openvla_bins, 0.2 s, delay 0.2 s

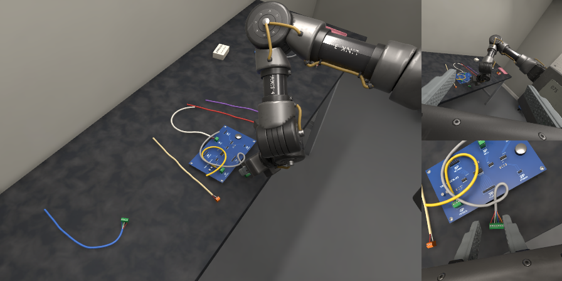R 109 78 1005, -33 31 89, 77 -45 45, 35. L 120 226 295, -3 -69 72, 96 -21 -17, 110. Camera 832, 4 -67 -74

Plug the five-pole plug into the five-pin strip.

114 127 117 129 109 107 82 128 128 128 128 128 128 255
